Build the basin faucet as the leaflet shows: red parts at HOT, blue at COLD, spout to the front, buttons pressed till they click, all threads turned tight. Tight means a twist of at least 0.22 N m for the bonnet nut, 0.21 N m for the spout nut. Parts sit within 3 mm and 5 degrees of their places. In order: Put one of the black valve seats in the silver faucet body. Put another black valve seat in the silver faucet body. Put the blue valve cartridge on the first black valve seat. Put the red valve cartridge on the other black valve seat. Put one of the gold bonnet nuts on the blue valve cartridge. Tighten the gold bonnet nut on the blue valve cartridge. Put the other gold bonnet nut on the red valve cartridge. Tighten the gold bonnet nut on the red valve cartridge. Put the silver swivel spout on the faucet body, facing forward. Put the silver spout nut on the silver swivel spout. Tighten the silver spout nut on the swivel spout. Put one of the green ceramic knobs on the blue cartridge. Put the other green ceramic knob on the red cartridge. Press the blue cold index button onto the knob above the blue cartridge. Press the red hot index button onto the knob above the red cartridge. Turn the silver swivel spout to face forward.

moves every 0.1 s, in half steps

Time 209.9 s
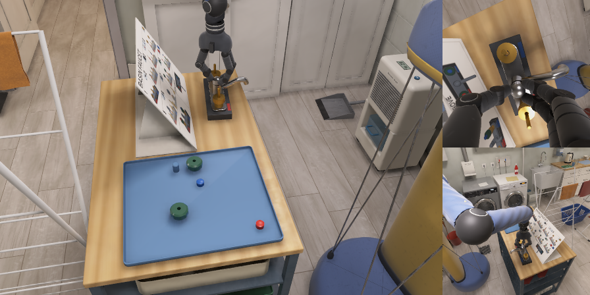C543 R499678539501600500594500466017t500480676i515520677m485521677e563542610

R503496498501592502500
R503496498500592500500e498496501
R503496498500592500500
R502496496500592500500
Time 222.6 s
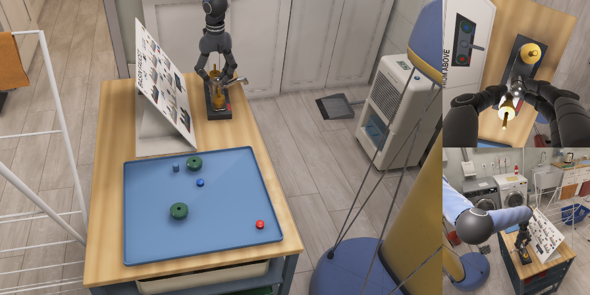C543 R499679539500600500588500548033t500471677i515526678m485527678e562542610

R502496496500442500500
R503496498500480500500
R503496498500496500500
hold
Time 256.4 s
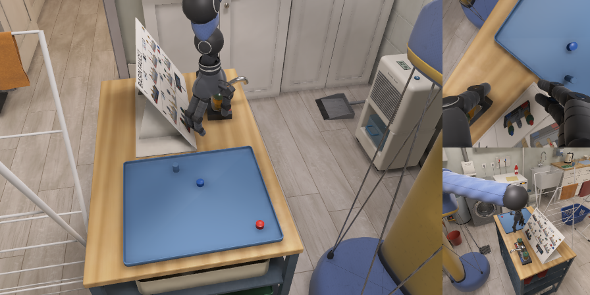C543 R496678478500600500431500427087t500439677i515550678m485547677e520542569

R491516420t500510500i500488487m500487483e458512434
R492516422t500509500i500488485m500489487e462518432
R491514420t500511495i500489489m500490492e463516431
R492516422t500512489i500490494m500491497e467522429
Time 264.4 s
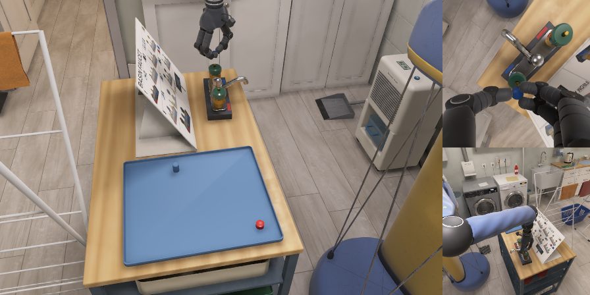C543 R499667558500600500429500430010t500482659i515514660m485515660e578541618

R503516498
R503512498
R503508498
R503506498
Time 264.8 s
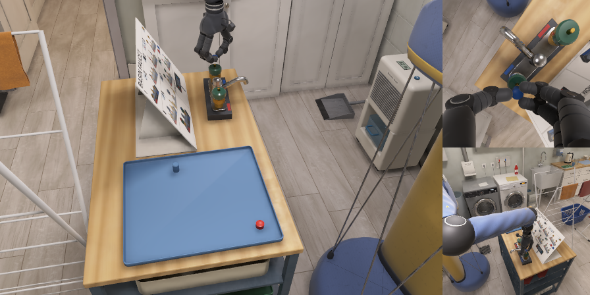C543 R499670558500600500429500430010t500482659i515514660m485515660e577541618

hold
R502500499
hold
hold
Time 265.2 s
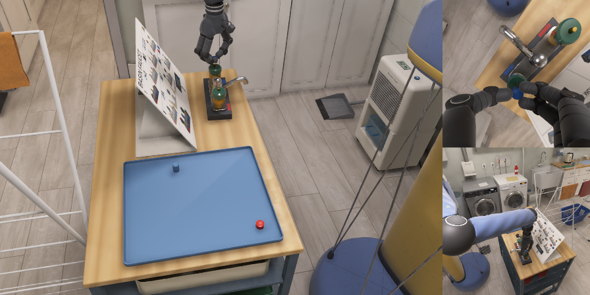C543 R499671558500600500429500430010t500482659i515514660m485515660e577541617

hold
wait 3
R503504498
R505510497
R503510498
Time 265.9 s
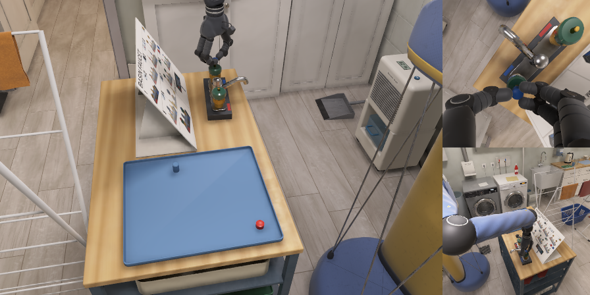C543 R499673558500600500429500430010t500482659i515514660m485515660e576541617

R504508500498502501500
R504506500498516501500
R503504498500530500500
R502500496500536500500
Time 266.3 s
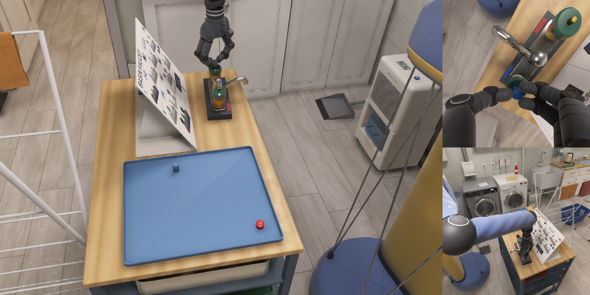C543 R499675558500600500419500441010t500482659i515514660m485515660e576541617

R502500496500536500500
R503500498500536500500
R502500499501536502500
R502504499501536502500
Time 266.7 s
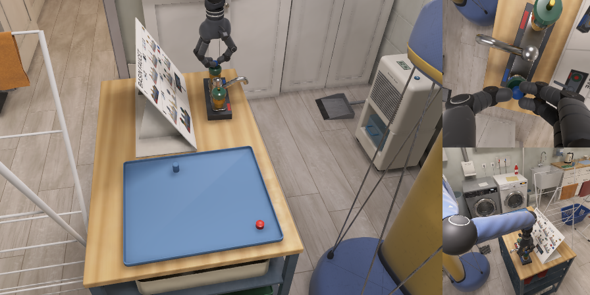C543 R499676558500600500406500466010t500482659i515514660m485515660e576542617

R503506498500532500500
R503502498500520500500
hold
hold
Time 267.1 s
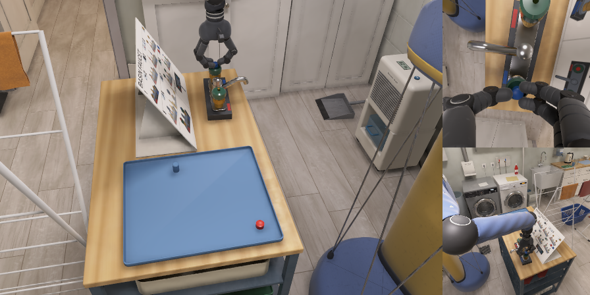C543 R499677558500600500403500478010t500482659i515514660m485515660e575542617

R503502498
R503508498
R504510500
R504512500
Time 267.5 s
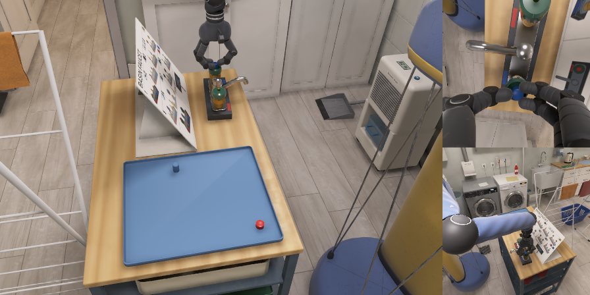C543 R499678558500600500403500478009t500482658i515514659m485515659e575542616

R504510500
hold
R504502500
R504494500
R504490500
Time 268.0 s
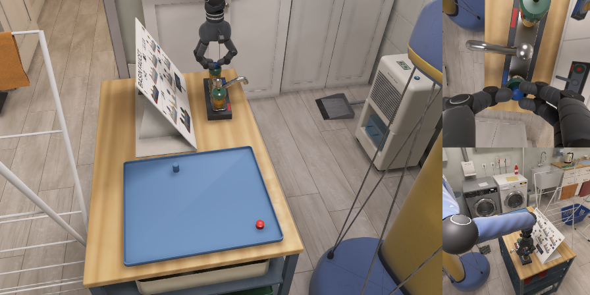C543 R499678558500600500403500477010t500482658i515514660m485515659e575542617

R504486500
hold
R503490498
hold
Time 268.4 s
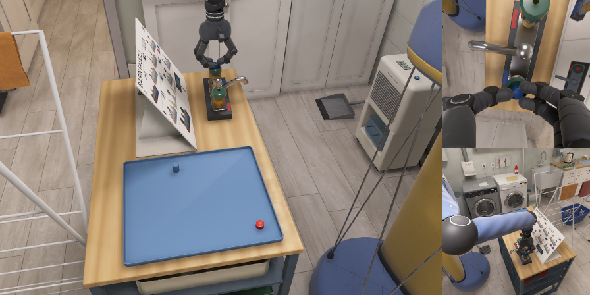C543 R499676558500600500403500477009t500483658i515514661m485515660e575542617

Rt500503499i500495496m500495497
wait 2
R504494500t500501500i500498499m500497499
Rt500500499i500500501m500501500
Rt500498500i500502500m500502500
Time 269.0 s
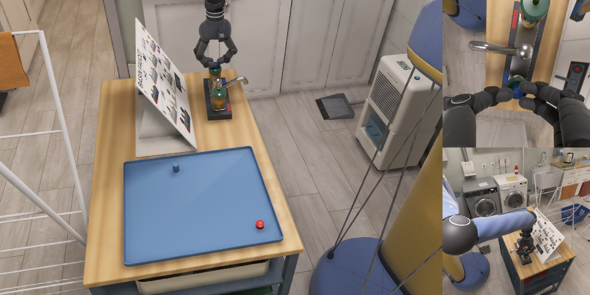C543 R499676558500600500403500477009t500483658i515514660m485516661e575542617

Rt500497500i500503500m500503500
R502496499t500495501i500504500m500504500
Rt500496500i500506500m500504500
Ri500506500
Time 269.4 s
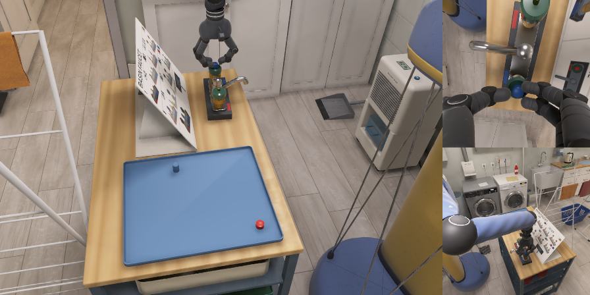C543 R499676558500600500403500477018t500479658i515519660m485520660e576542617

Ri500503499
Ri500501500
Rt500499501
hold
R503494498
hold
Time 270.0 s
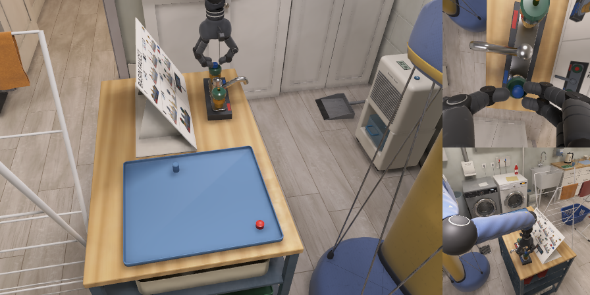C543 R499676558500600500403500477021t500477659i515521660m485521660e576542617

hold
hold
R502478499t500496500i500504500m500505500
R503458494
R509454472
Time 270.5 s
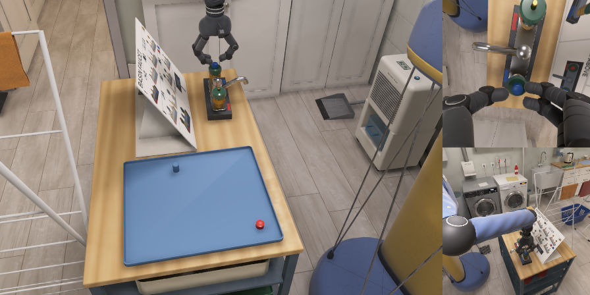C543 R499671558500600500403500477027t500475659i515524660m485524661e577541618

R514462444
R517480417500496500500
R521500399500492500500
R524510392499488498500
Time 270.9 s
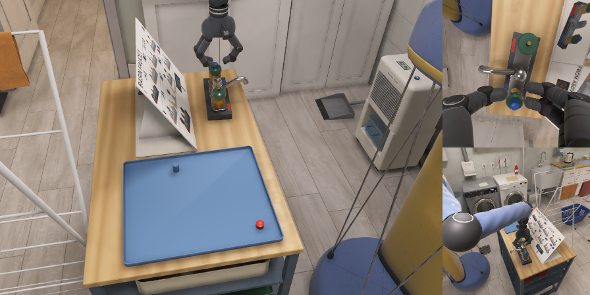C543 R502667541499600500403499475029t500473659i515525660m485526661e570541614

R524512392499486498500
R523512395500484500500
R525512394500484500500
R525512394498484501500e414472436
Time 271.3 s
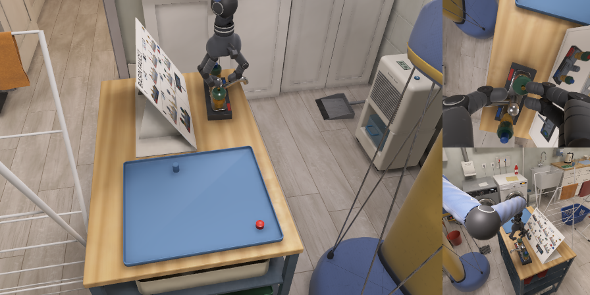C543 R507671518500600501407500464029t500473659i515525660m485526661e554543604

R527514393497484499500e413470427
R527512381498482501500e406478420
R526512387500482500500e416498421
R524514397499484498500e430512425
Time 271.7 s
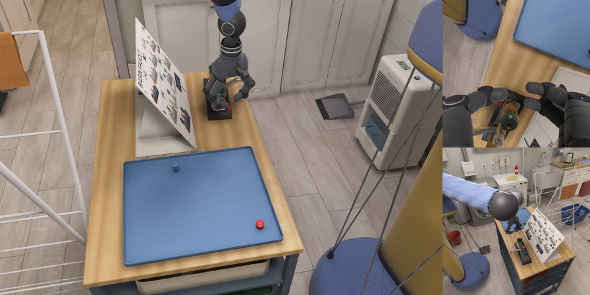C543 R512674494500600500412500452029t500473659i515525660m485526661e534539587

R524514397499484498500e430516418
R524514397500484500500e431516415
R523512395498484501500e437514409
R525510394498484501500e442516406
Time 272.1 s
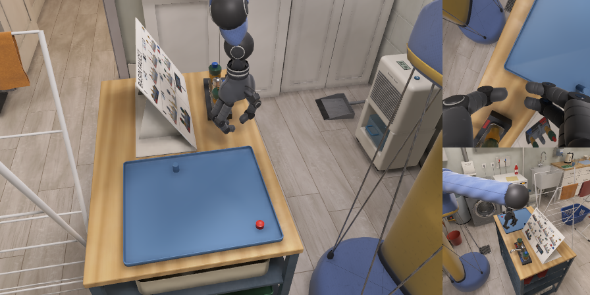C543 R516678471500600501419500442029t500473659i515525660m485526661e517542566

R525512394498484501500e446516404
R525514394500484500500e449522398
R523512395500484500500e455522397
R523512395497484499500e464518399
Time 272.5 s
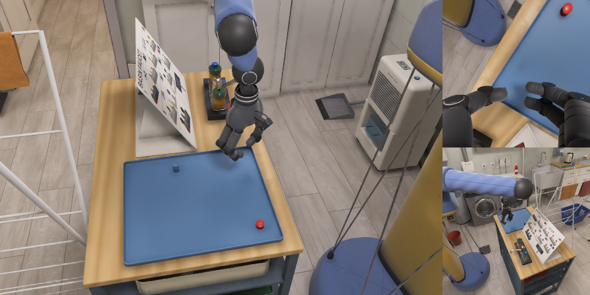C543 R521682448500600501426500432029t500473659i515525660m485526661e505546541

R524514397497484499500e469520400
R525512394498484501500e472522394
R525512394498484501500e478524393
R523512395500484500500e482522395
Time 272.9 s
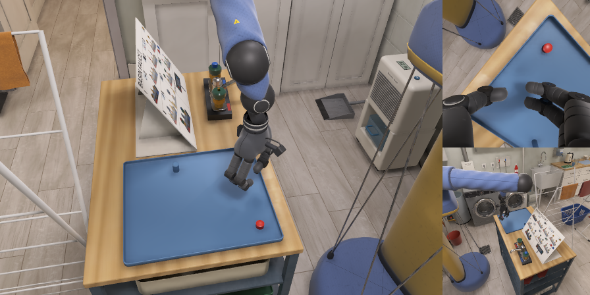C543 R525685425500600500435500424029t500473659i515525660m485526661e498550516

R524514397500484500500e487520392
R521512408498484501500e493516410
R519508423498484501500
R514504448498488501500
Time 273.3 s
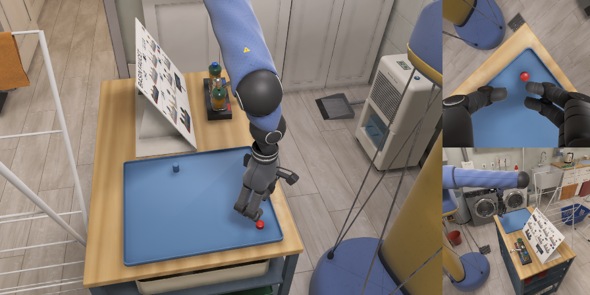C543 R529688405500600500445501416029t500473659i515525660m485526661e496554494

R509502467498492501500
R505500484
R503498494500498500500
hold
